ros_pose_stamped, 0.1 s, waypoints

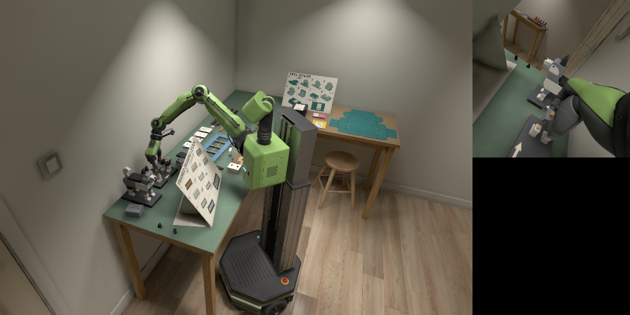R 514 -339 134, -4 8 -100, 67 74 3, 10, tips 15 29 124, 15 63 126, 7 44 63, -10 42 56. Base. Camera 620 999 1072, -33 -76 -57, -92 39 2
pose: {position: {x: 0.5143, y: -0.3386, z: 0.1345}, orientation: {x: -0.360, y: -0.932, z: -0.031, w: 0.031}}
gripper: {position: 0.0096}
thumb: {thumb_x: 0.0147, thumb_y: 0.0288, thumb_z: 0.1243}
index: {index_x: 0.0152, index_y: 0.0628, index_z: 0.1256}
middle: {middle_x: 0.0066, middle_y: 0.0439, middle_z: 0.0629}
ring: {ring_x: -0.0101, ring_y: 0.0422, ring_z: 0.0558}
base: {forward: 0.0000, left: 0.0000, turn_left: 0.000}

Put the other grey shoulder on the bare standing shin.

pose: {position: {x: 0.5140, y: -0.3409, z: 0.1313}, orientation: {x: -0.348, y: -0.937, z: -0.023, w: 0.029}}
gripper: {position: 0.0000}
thumb: {thumb_x: 0.0161, thumb_y: 0.0379, thumb_z: 0.1222}
index: {index_x: 0.0167, index_y: 0.0543, index_z: 0.1225}
middle: {middle_x: 0.0065, middle_y: 0.0439, middle_z: 0.0628}
ring: {ring_x: -0.0101, ring_y: 0.0418, ring_z: 0.0565}
base: {forward: 0.0002, left: 0.0000, turn_left: 0.000}
